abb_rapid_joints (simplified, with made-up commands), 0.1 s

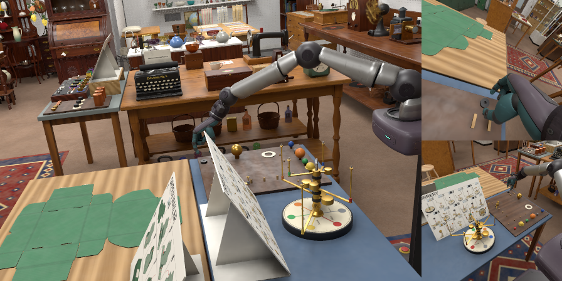R joints 26 72 11 45 20 33 -28, 779 -196 65, 2 23 -97, 99 -12 -1, 23, tips 15 20 124, 15 73 126, 7 43 74, -10 40 66, -21 39 59. Torso joints 668. Base. Camera 773 1422 736, -1 -93 -36, -99 5 -9
MoveAbsJ [26.4,71.5,11.3,44.8,20.0,33.3,-28.4], v10, fine, tool0;
g_MoveTo 22.9;
Set_thumb [14.6,20.4,124.5];
Set_index [14.9,73.3,125.8];
Set_middle [6.6,43.3,74.0];
Set_ring [-10.0,40.2,65.8];
Set_little [-21.0,39.0,59.5];
Set_torso [667.9];
Set_base [0.0,0.0,0.0];

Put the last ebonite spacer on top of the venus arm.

MoveAbsJ [26.3,73.4,10.8,42.5,20.0,33.3,-27.7], v100, fine, tool0;
g_MoveTo 23.1;
Set_thumb [14.5,20.5,124.5];
Set_index [14.8,73.1,125.8];
Set_middle [5.7,43.3,73.7];
Set_little [-21.1,39.1,59.0];
Set_base [0.0,0.2,0.0];
